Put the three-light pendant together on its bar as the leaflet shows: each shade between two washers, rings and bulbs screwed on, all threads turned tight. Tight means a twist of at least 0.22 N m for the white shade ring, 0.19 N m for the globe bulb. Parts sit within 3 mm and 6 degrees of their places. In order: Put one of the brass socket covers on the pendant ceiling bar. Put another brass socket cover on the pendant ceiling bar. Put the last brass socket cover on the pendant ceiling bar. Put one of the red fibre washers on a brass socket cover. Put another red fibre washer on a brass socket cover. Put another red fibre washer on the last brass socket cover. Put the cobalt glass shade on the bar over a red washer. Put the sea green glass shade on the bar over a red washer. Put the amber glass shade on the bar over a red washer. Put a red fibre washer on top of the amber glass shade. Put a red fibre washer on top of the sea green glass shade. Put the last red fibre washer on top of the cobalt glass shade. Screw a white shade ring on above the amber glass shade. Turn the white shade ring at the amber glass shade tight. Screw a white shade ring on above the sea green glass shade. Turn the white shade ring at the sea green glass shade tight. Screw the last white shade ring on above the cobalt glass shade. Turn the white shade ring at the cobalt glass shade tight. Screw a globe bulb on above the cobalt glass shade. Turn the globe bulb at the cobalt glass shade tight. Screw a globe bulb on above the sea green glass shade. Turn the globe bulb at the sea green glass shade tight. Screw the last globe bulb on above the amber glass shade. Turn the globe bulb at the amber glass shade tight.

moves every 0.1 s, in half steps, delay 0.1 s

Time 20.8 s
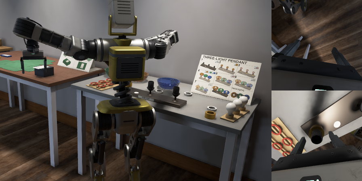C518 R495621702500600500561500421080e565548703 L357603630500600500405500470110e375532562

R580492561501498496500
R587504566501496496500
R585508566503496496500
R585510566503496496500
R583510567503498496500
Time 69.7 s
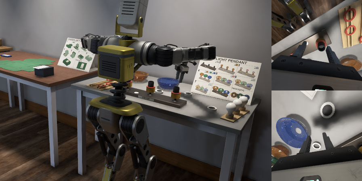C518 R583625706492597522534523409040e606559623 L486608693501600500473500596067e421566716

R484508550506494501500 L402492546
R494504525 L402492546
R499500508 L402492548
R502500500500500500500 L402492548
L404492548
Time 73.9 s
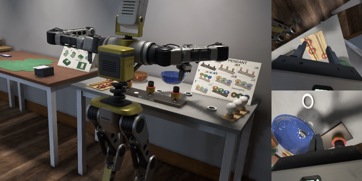C518 R580615676489597523543525413002e615555595 L424603723500600500473500596067e377554668

R504458395502496500500
R504458395502496502500
R506466394500496502500
R505478398500494500500
R504498424
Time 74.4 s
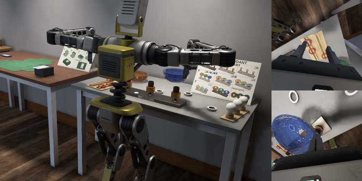C518 R581603645488597523547526415002e613556565 L424603723500600500473500596067e377554668

R503514456
R501514482500498502500
hold
hold
hold
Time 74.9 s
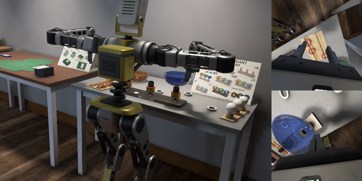C518 R582605633487597522549525417002e608559552 L424603723500600500473500596067e377554668

R502514500503500505500
R504528499503500507500
R504530499
R500528500
R498530502
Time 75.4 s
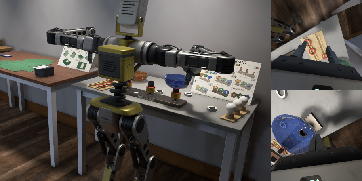C518 R583611633485596522548527417002e607560551 L424603723500600500473500596067e377554668

R500532500
R500530500
R500524500
R498514500
hold
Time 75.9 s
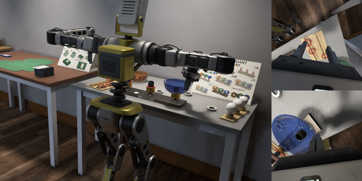C518 R582619633485596522548527417002e607561551 L424603723500600500473500596067e377554668

R500498500
hold
R500500500500500500526 L501502504500500500473
L514510524502504500500
R500496498 L529518547506510501500
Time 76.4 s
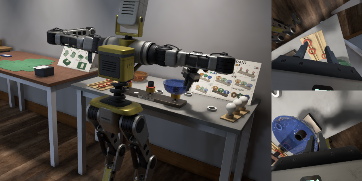C518 R582619633485596522548527417017e607561551 L424603723500600500473500596058e377554668

R505474495 L544528569510514503500
R512450486 L550534582512516504500
R536448463494504497500 L555536591512518502500
R560458438487510492500e468512455 L557536594512518500500
R574472426485512492500e463520452 L557536592512516500500
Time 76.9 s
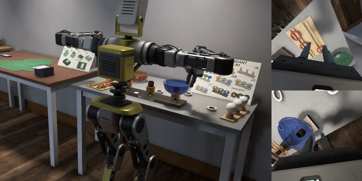C518 R588609627487597520547524415028e604561546 L437612744499600509488491599040e385558687

R581482421485512492500e463518454 L557536592514516502500
R581486419485510492500e464516458 L557534592514518502500
R581488419483510491500e469514467 L557536592514518500500e560520558
R581490419483512491500e475510476 L557536592512518500500
R578490423485512492500e479506481 L553532589512518500500
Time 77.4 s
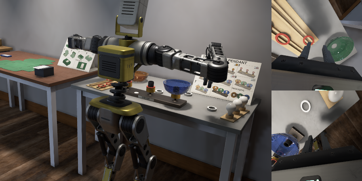C518 R609604606496600508539509408028e595565534 L453622769501598519504481598040e401566704

R562492439489508494500 L542526567510514500500
R541494460491504495500 L528516545508508499500
R519498479494502497500 L513508524
R507500493
L500500502502500498500
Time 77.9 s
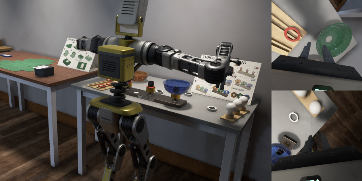C518 R620603594500600501534501406028e591566531 L461627782503597525512475596040e414569712

hold
hold
L499516504
L500534510
L500544512
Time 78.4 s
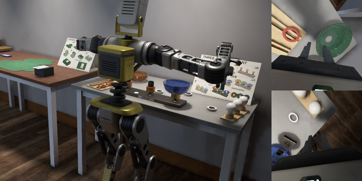C518 R621603594500600500534500406028e591566531 L461629783503597526512474596040e414570712

L500544512
L502538510
L501530506
L501516504
hold
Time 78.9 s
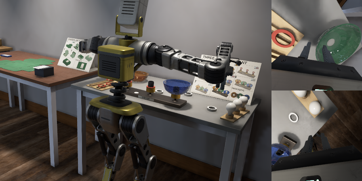C518 R621603594500600500534500406028e591566531 L461639785503597526512474596040e417574714

L500500500
L500500500500500500460
hold
hold
hold
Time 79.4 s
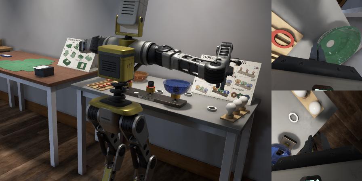C518 R621603594500600500534500406028e591566531 L461639786503597526512474596003e418574714

L500500498
hold
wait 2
L502472500500506502500
L502440498500514502500
L507414493502524498500
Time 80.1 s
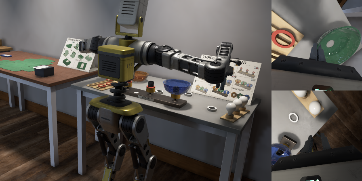C518 R621603594500600500534500406028e591566531 L461638785503597525514475596003e417574714

L511406483502534498500
L516412474502538500500
L522424465502538500500
L526436451502538498500
L531448440502538498500
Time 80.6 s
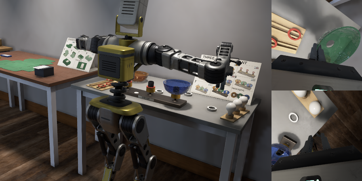C518 R621603594500600500534500406028e591566531 L465616780510597523542475587003e412567712

L537460431500538498500
L542472421500538500500
L548484410500538500500e481488489
L551492403500538498500
L552494399500538498500
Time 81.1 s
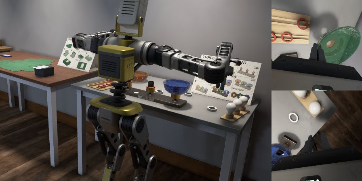C518 R621603594500600500534500406028e591566531 L475606760518597518570475567003e407564709

L552496399500538498500
L554498399500538498500
L554500397498538498500
L554498397498538498500
L552498397500538498500
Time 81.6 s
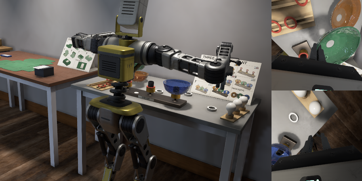C518 R621603594500600500534500406028e591566531 L489606732523597510589475537003e407564709

L552498397500538498500
L552498397498538498500e543500525
L552496397498536498500
L550496398500536498500
L550498398500538498500
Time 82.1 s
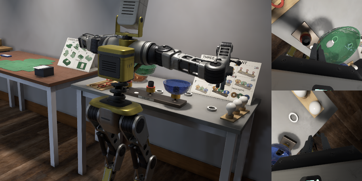C518 R621603594500600500534500406028e591566531 L501605707525597502597475507003e419565715

L547498404498536498500
L538496425498528498500
L526496451498518498500
L512498475498510498500
hold
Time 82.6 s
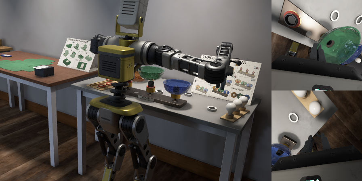C518 R621603594500600500534500406028e591566531 L513605683525597495594475478003e439567721

hold
hold
L505512509
L506524515496500499500
L502528510
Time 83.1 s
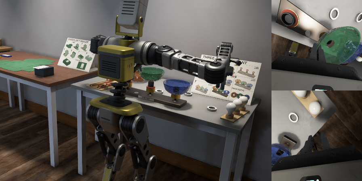C518 R621603594500600500534500406028e591566531 L514606682525597494593474475003e439567721

L501526504
L500530498
L500534500
L500532500
L500526500
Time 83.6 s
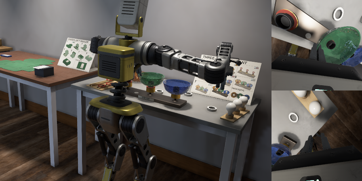C518 R621603594500600500534500406028e591566531 L514615683524597492594475476003e437572720

L500514500500500498500
hold
hold
L500500500500500500526
hold
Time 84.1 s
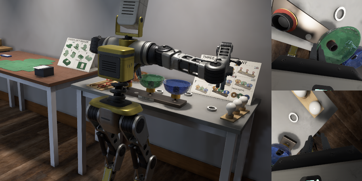C518 R621603594500600500534500406028e591566531 L514619683524597492593474475004e437574719

hold
hold
L500496500
L494474501e493480503
L486450510500496500512
L483448542500482500500
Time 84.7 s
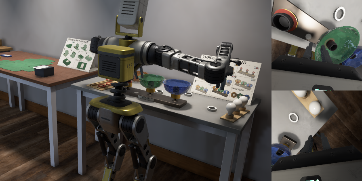C518 R621603594500600500534500406028e591566531 L514616683524597492593474475029e436573720

L480464576500466500500
L479488598500462500500
L476510604500464500500
L476522606500466500500
L476526606502468500500
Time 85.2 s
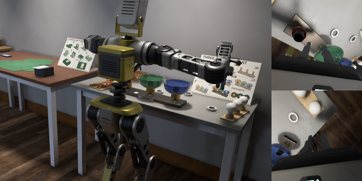C518 R621603594500600500534500406028e591566531 L509610703526597499597474501041e424568717

L476528606502470500500
L478530606502470500500
L476530606502468500500
L476528606502468500500
L476528606502468500500e508500503
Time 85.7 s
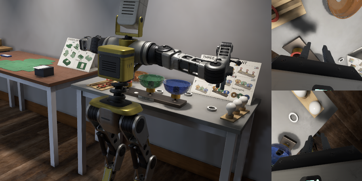C518 R621603594500600500534500406028e591566531 L502617732525597507592474529041e418570714

L478528604502470500500
L476528604502470500500
L479526598502472500500
L484520577502478500500
L491514549500484500500
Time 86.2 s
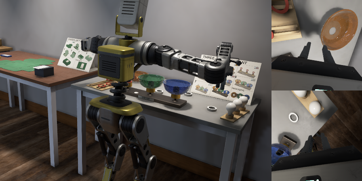C518 R621603594500600500534500406028e591566531 L496625760521597514580474554041e421571716

L496506524
hold
L500500500502500500500
L500500500
L500504500
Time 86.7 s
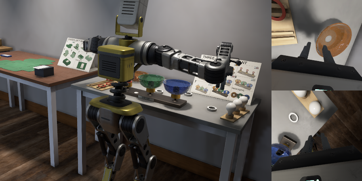C518 R621603594500600500534500406028e591566531 L494627767520597515576474559041e424572717

L504518503
L507534507
L511542508
L509544507
L507538505
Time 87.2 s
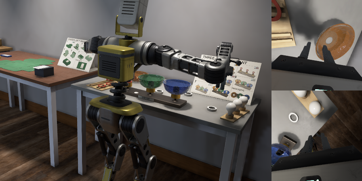C518 R621603594500600500534500406028e591566531 L496633768520597516576475559041e426575717

L505528505
L506516503
hold
L500500500
L500498500500500500460
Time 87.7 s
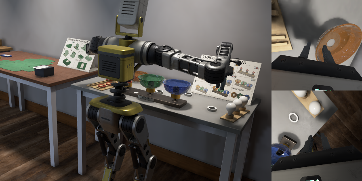C518 R621603594500600500534500406028e591566531 L497639769520597516576474559041e429577717

hold
L500500500
hold
hold
hold
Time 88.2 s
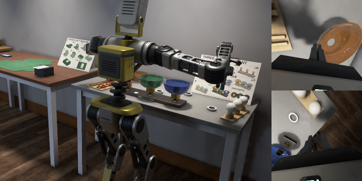C518 R621603594500600500534500406028e591566531 L497639769520597516577474559003e429577717

L495480493500504500500
L493458483500510500500
L490442462501522496500
L483440439500530498500e446470486
L475444427502534498500e440470481
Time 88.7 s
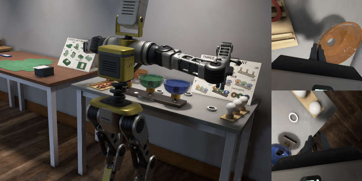C518 R621603594500600500534500406028e591566531 L495631763522597513583475550003e424575716

L475446423500536498500e443474477
L474448421500536498500
L474450421500534498500
L474450419500534500500
L474450419500536500500
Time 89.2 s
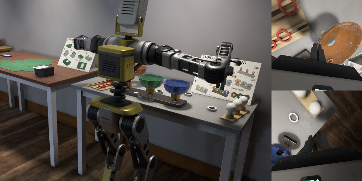C518 R621603594500600500534500406028e591566531 L487617742525597506595474520003e409568710

L474452421498536498500
L474454421498536498500
L475458423500534498500
L475464427500534498500
L476474432498536498500
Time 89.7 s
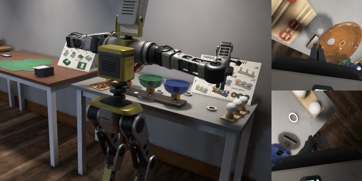C518 R621603594500600500534500406028e591566531 L480605721525597498596475488003e399563703

L481484440498534498500
L486500457500528500500
L492512474500522500500
L496512487498512498500
hold
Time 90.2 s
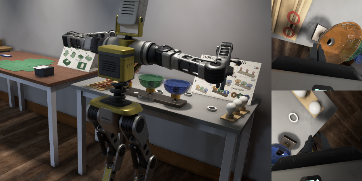C518 R621603594500600500534500406028e591566531 L476605709523597491590475464003e394561698

hold
hold
L500514498501500496500
L499528496503500496500
L499530496
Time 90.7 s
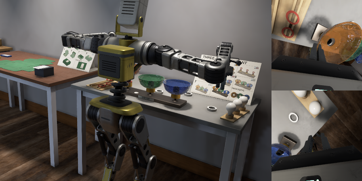C518 R621603594500600500534500406028e591566531 L476607709524597491589474464003e393561697

L500526498
L500528500
L500532500
L500530500500500498500
L500524500
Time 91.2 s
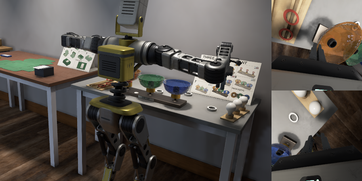C518 R621603594500600500534500406028e591566531 L475616708524597492589474463003e392562696

L500512500
hold
hold
L500500500500500500525
hold
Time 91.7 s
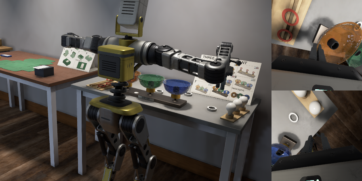C518 R621603594500600500534500406028e591566531 L475619708524597492589474463004e392563696

hold
hold
L498496500
L494478501
L485460504500500500540
L460458512501500506540
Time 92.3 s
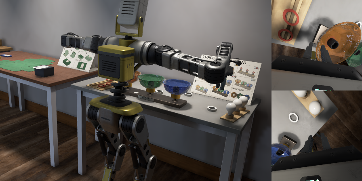C518 R621603594500600500534500406028e591566531 L475617709524597492589474463028e391562695

L433470518504500513540
L415492524504500513511
L409518525504500515500e465486448
L420548520506500517500
L439568517506500517500
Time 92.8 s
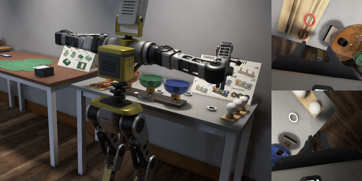C518 R621603594500600500534500406028e591566531 L457612713515599495591484463073e384557684

L458582512506500517500
L475584506506500515500
L490568502504500511500
L496544501503500507500
L498520500
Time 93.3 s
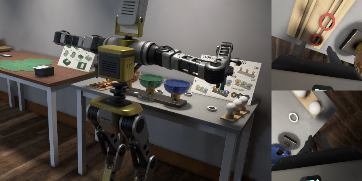C518 R621603594500600500534500406028e591566531 L447631716502600499593498462073e384558685

hold
hold
hold
L502522502
L502544502
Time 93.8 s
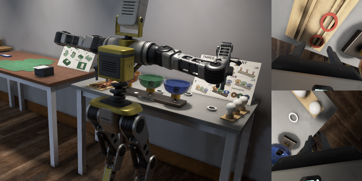C518 R621603594500600500534500406028e591566531 L446635716500600500593500462073e384558685

L500548500
L500538498
L500522500
hold
hold
